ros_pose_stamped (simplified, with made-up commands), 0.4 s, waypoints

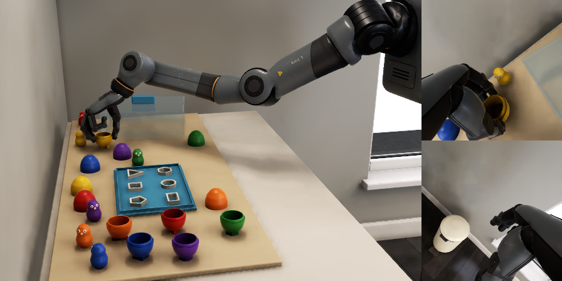R 428 -183 991, 0 0 -100, 100 0 0, 96, tips 17 -13 122, 29 106 123, 6 107 125, -18 107 121. L 495 770 873, -1 0 -100, -17 -99 1, 41, tips 16 -17 123, 26 -75 124, 6 -73 124, -13 -40 61. Base. Camera -968 1015 1386, 88 -34 -34, -36 -93 -1
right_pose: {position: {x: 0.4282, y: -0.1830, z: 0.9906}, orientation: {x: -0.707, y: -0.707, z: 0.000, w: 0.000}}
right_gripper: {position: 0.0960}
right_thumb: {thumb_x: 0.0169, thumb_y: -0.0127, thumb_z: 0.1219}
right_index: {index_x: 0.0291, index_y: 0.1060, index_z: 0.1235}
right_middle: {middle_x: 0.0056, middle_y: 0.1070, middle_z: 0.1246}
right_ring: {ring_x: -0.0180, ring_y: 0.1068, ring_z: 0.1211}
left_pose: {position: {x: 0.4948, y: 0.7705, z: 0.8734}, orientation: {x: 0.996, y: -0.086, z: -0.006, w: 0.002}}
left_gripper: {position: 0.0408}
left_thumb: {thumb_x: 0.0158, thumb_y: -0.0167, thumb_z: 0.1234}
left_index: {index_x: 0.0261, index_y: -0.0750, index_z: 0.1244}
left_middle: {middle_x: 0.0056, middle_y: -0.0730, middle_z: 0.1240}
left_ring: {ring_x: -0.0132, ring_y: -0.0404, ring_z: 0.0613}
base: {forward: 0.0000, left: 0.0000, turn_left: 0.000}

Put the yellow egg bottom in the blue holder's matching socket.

right_pose: {position: {x: 0.4280, y: -0.1833, z: 0.9904}, orientation: {x: -0.707, y: -0.707, z: 0.000, w: 0.000}}
right_thumb: {thumb_x: 0.0168, thumb_y: -0.0127, thumb_z: 0.1219}
right_index: {index_x: 0.0291, index_y: 0.1059, index_z: 0.1235}
left_pose: {position: {x: 0.4615, y: 0.7706, z: 0.9084}, orientation: {x: 0.996, y: -0.091, z: -0.005, w: 0.002}}
left_gripper: {position: 0.0259}
left_thumb: {thumb_x: 0.0188, thumb_y: -0.0357, thumb_z: 0.1204}
left_index: {index_x: 0.0251, index_y: -0.0650, index_z: 0.1234}
left_middle: {middle_x: 0.0056, middle_y: -0.0650, middle_z: 0.1220}
left_ring: {ring_x: -0.0133, ring_y: -0.0415, ring_z: 0.0575}
